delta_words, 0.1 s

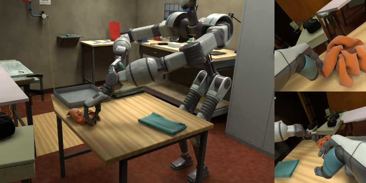R -93 467 1731, 48 64 -60, -78 -1 -63, 40, tips 21 28 153, 30 88 154, 6 88 154. L -236 616 1357, -4 100 -2, 87 5 49, 0, tips 19 -55 150, 30 -69 154, 6 -64 152. Base. Camera 1372, 1 31 95, 100 -3 0

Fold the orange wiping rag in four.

R right 0 open 1t500500500i500500500m500500500 L up 11 away 1 tipaway 0t506477490i499520491m500504498 B500500500
